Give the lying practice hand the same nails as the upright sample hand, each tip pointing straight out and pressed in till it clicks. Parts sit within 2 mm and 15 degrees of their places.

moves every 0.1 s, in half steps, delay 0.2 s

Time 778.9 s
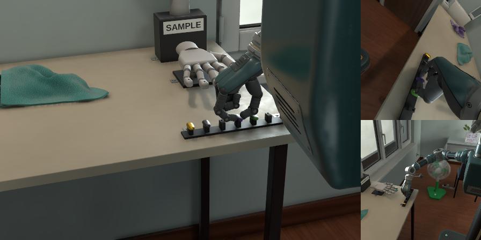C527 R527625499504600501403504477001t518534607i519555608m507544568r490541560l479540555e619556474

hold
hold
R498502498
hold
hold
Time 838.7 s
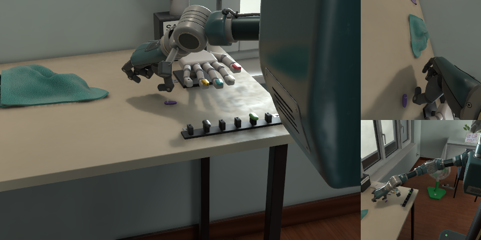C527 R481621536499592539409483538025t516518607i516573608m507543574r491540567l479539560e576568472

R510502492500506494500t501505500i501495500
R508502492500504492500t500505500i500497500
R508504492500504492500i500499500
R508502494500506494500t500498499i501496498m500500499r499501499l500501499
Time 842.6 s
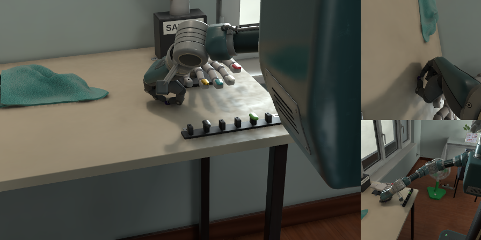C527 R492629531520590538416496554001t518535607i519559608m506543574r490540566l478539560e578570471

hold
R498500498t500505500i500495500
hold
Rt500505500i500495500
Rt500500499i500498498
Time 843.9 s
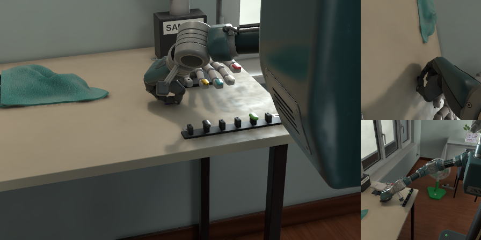C527 R492629531519590539416495554000t518540605i519553606m507543569r490540562l479539556e579570471

R500496498m500500497r500501497l500501498
R498494496t501504499m500500497l500501498
R496492494t501504498m500501498l500501498
R493492488500502502500m500501498r499501499
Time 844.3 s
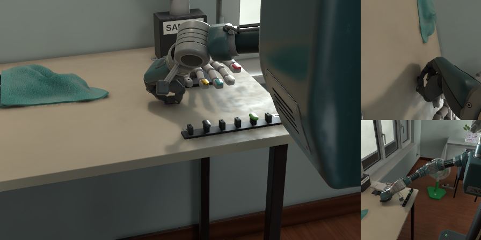C527 R492628531520590539416495554000t517540605i519553607m507543565r490540558l479540553e579570471

R489494481502508504500
R489496475504514504500
R486498471506516506500i501496498r500501499l500501499
R491498474504516506500
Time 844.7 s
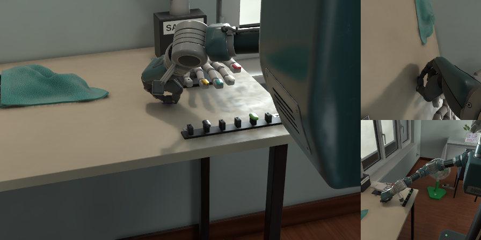C527 R490627528519590539418493557000t518540606i519553607m507544563r490541557l478541551e579571471

R495498482502510504500
R497500490502506502500
R500500496
hold
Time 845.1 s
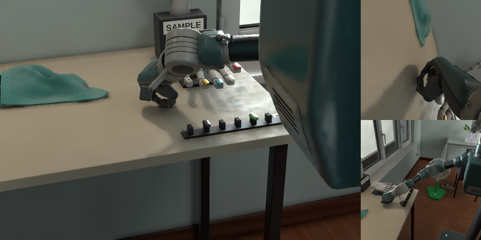C527 R489627524520590539424489564000t518540606i519553607m507544563r490542556l478542551e577574469

hold
R502498492500506502500
R501498484500516502500e490502497
R503500480500526502500e482504493
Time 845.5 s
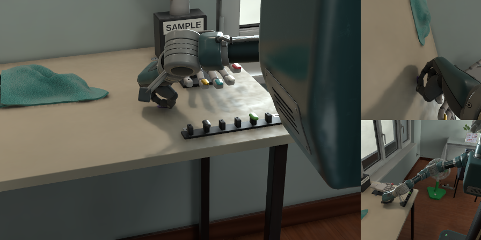C527 R489627524520590539425488566000t518540606i519553607m507544563r490542556l478542551e577574469

R503498478500532504500
R507500476500534504500
R509500476500536504500
R509500478498536504500
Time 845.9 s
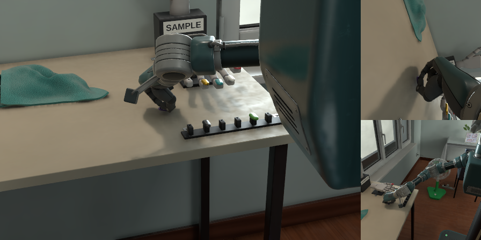C527 R490627519525591534440487579000t518540606i519553607m507544563r490542556l478542551e574575468

R511498479498536504500e476496493
R513500481500536504500e476486499
R513500485500534504500e476492495
R513498487498534504500e475500489
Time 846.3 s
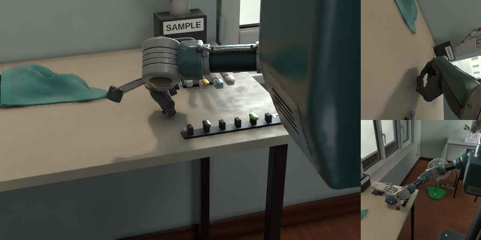C527 R492627515530592526461486591000t518540606i519553607m507544563r490542556l478542551e569577465

R511500487498536504500e473502487
R510500492500536504500e470494492
R508500494500534504500e470486494
R508498496500534504500e470486494
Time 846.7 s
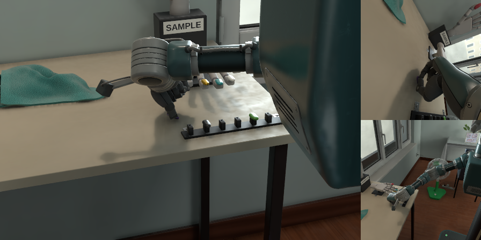C527 R495628512532593516490486599000t518540606i519553607m507544563r490542556l478542551e564576464

R510498494498536504500e470486492
R510498494498536504500e470484494
R510498495500534504500e470484494
R508500496500534504500e467484490
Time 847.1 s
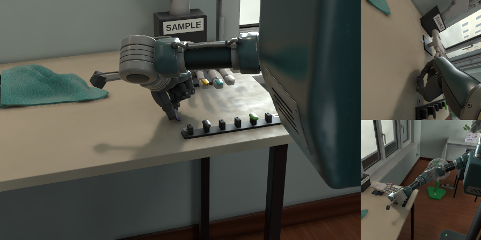C527 R497628511532594507517487598000t518540606i519553607m507544563r490542556l478542551e558574462

R506498496498534504500e465482488
R504496498498536504500
R504494498500534504500e461480486
R502496496500526504500
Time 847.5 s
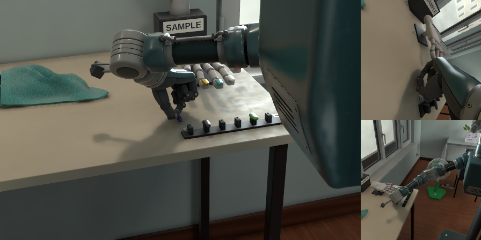C527 R498628510530595498542489590000t518540606i519553607m507544563r490542556l478542551e552570460

R502500498500520502500
hold
hold
R502500498500500500500
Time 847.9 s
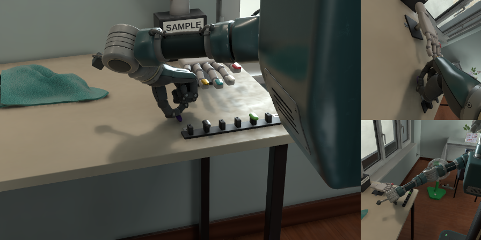C527 R498628510527596492559490580000t518540606i519553607m507544563r490542556l478542551e545567457

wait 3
R502502498
R502504498
R502504498
R502504498
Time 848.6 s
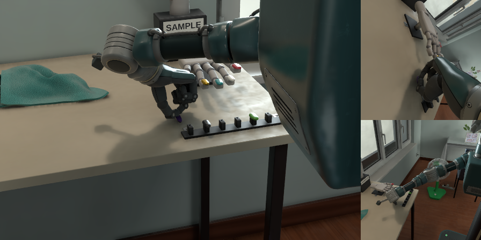C527 R498628510527596492559490580000t518540606i519553607m507544563r490542556l478542551e544567457

hold
R500500498
hold
hold
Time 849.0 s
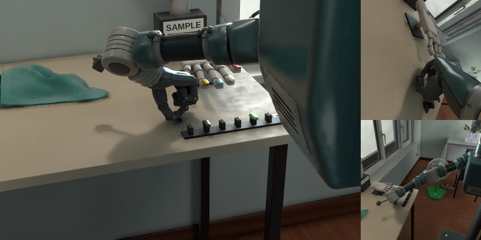C527 R499629510527596492559490580000t518540606i519553607m507544563r490542556l478542551e544567456

Rt500503499i500497499r500501500
Rt500501500i500499500
Rt500499500i500501500r500499500
Rt500496500i500505500m500500502r500499502l500499501
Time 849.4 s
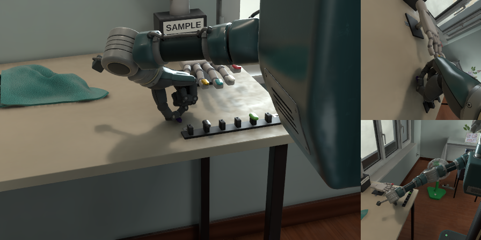C527 R498629510527596492559490580000t518540606i519553607m507544563r490542556l478542551e544567456

R502496498t500496500i499506500m500499506l501498505
R502492498500498502500m500498507r500499506l500499504
R502490498494492504500t500498501m500499507l501498504e521494519
R502488498490482506500m499500505r500499503l501499504
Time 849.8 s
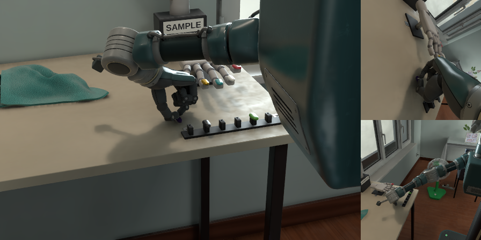C527 R498629510527596492559490580000t518538606i519555607m507544564r490542557l478541551e544567456

R500488498492472506500m499501504r500500502l501499504
R500490498496466504500r500500502
R500494498500464504500r500500502
R498498498500464504500r500500502
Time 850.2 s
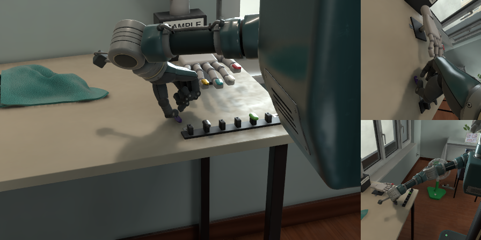C527 R498627509524597491548496587001t518535607i518559607m506543573r490540563l479539558e551567462

R498500498498464502500r500500502
R498500496500464502500l500500501
R498500496500464502500
R500500498498462502500e539494518
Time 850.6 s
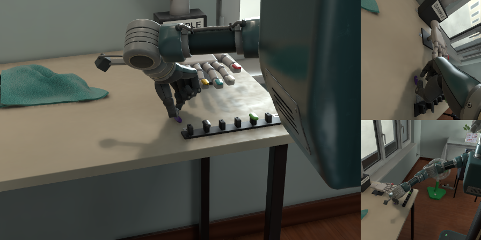C527 R498626509524597497523498597001t518535607i518559608m506543574r490540565l479539559e561569466

R500500498498462502500
R498500498498464504500
R498500496498464504500
R500498498498464502500
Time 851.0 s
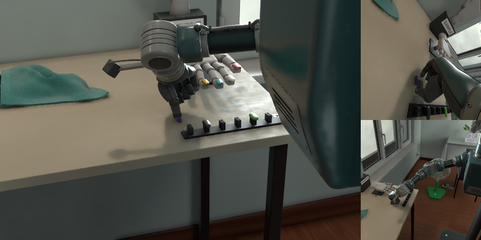C527 R497626509523597503495498600001t518535607i518559608m506543574r490540566l479539560e570568470

R498498498498464502500
R498498498498464502500e533490510
R498500498498464502500
R500500498498464502500
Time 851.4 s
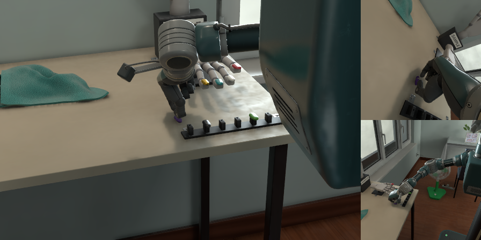C527 R497626509519598508468499595001t518535607i518559608m506543574r490540566l479539560e578568472

R500502496498462502500
R500500498498462500500
R498500498498464500500
R498498498498464502500e524486507
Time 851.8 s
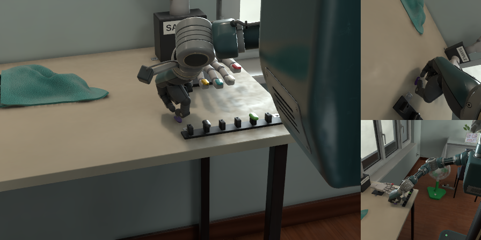C527 R497626509515598511443499582001t518535607i518559608m506543574r490540566l479539560e585566474

R500498496498464502500
R500500498498464500500
R500502496496462498500
R500500498496462498500
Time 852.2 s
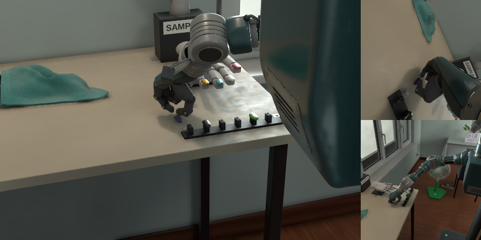C527 R496626509511598514423500563001t518535607i518559608m506543574r490540566l479539560e591563475

R500500498496464500500
R500500496496464500500
R502500496498462500500
R502500498498462500500e502488504
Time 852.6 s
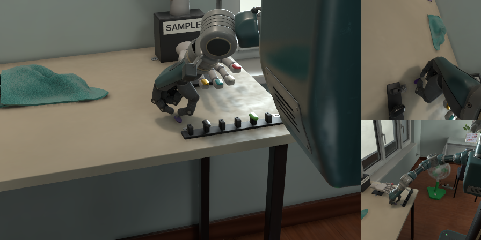C527 R496626509508599514408501540001t518535607i518559608m506543574r490540566l479539560e594561476

R500500498498464498500
R500498496498464498500
R500500494498462498500
R502504496498462498500
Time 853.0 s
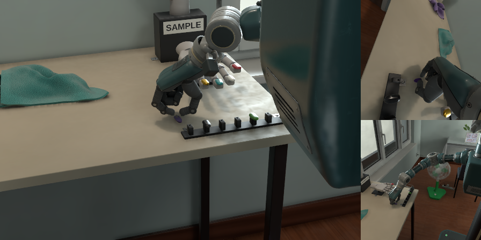C527 R497626509504599515401502516001t518535607i518559608m506543574r490540566l479539560e594558477

R500504496498462498500
R500502496498464498500
R500502496498472500500
R500504496498482500500
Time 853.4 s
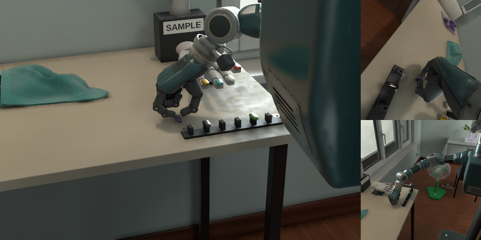C527 R497627509501599514401503485001t518535607i518559608m506543574r490540566l479539560e592561476

R500502496500490500500
hold
hold
R496502502500488496500
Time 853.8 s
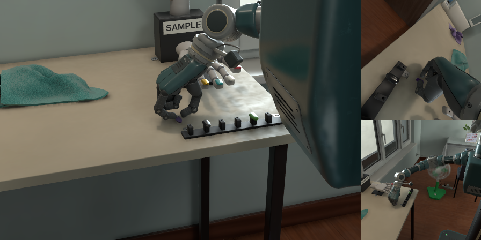C527 R497627509499599513405503470001t518535607i518559608m506543574r490540566l479539560e590563476

R494506506500476494500
R494508504502482494500
R496508500
R498506500
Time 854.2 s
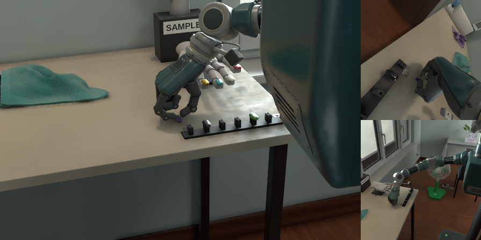C527 R496628509500599513408505462001t518535607i518559608m506543574r490540566l479539560e586563475

R500506498
R502504498498500502500
R504502500498500506500
R506502502496500508500
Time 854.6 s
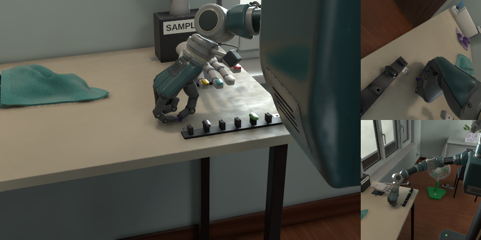C527 R496630510501599514409507459001t518535607i518559608m506543574r490540566l479539560e584564475

R508502502496500508500
R508502502496500508500
R508500502496500508500
R506500500e506500500
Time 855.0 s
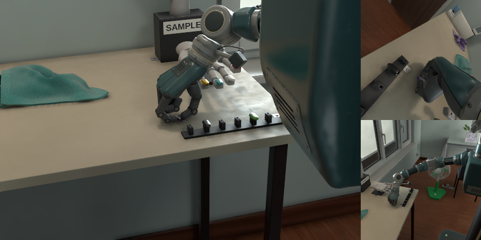C527 R497630510497599512409502459001t518535606i518559608m506543574r490540566l479539560e586566474

hold
hold
hold
hold
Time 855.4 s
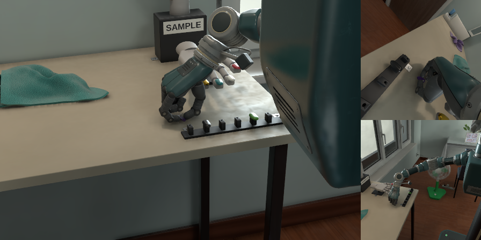C527 R498630511492599510409497459001t518535607i518559607m506543574r490540566l479539560e588566474

hold
R498500496t500499500
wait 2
R498500498
hold
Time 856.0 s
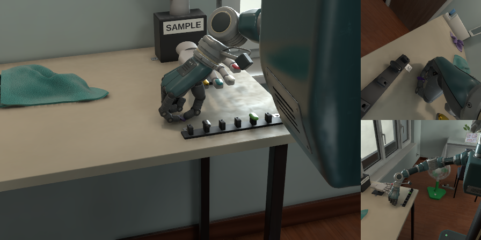C527 R498630511492599510409497459002t518535606i518559607m506543574r490540566l479539560e588566474

Ri500500501
hold
R498500498500500502500t500502500i500498501
R500500496493500514500t500505500i500495500
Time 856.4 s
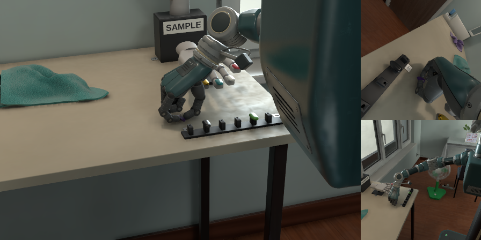C527 R498630511492599510409497459002t518535606i518559607m506543574r490540566l479539560e588566474

R500498496487500529500
R500498496486500533500t500500499i500499499
R500500494488500531500t501502497i501497497m500500498r500500498l500501498
R498500492491500520500t501503497m500500497r500500497l501500497
